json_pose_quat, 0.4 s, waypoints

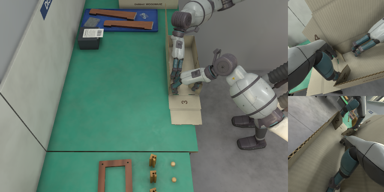R 693 1 797, 21 1 -98, 5 100 2, 119, tips 21 -45 129, 30 160 131, 6 160 131. L 654 206 854, 9 -13 -99, -99 -9 -7, 69, tips 20 -14 153, 29 -102 155, 6 -103 154. Base. Camera 851 945 1790, 0 -59 -80, -100 0 0
{"right": {"position": [0.693, 0.001, 0.797], "rotation": [0.103, 0.026, 0.994, 0.005], "gripper": 0.119, "thumb": [0.021, -0.045, 0.129], "index": [0.030, 0.160, 0.131], "middle": [0.006, 0.160, 0.131]}, "left": {"position": [0.654, 0.206, 0.854], "rotation": [0.019, 0.736, -0.673, 0.076], "gripper": 0.069, "thumb": [0.020, -0.014, 0.153], "index": [0.029, -0.102, 0.155], "middle": [0.006, -0.103, 0.154]}, "base": [0.000, 0.000, 0.000]}

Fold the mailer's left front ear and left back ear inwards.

{"right": {"position": [0.694, 0.002, 0.781], "rotation": [0.102, 0.020, 0.995, 0.002], "thumb": [0.021, -0.039, 0.133], "index": [0.033, 0.155, 0.135], "middle": [0.006, 0.160, 0.132]}, "left": {"position": [0.652, 0.164, 0.853], "rotation": [0.019, 0.732, -0.677, 0.076], "gripper": 0.071, "thumb": [0.023, -0.013, 0.153], "index": [0.030, -0.103, 0.155], "middle": [0.006, -0.103, 0.155]}}
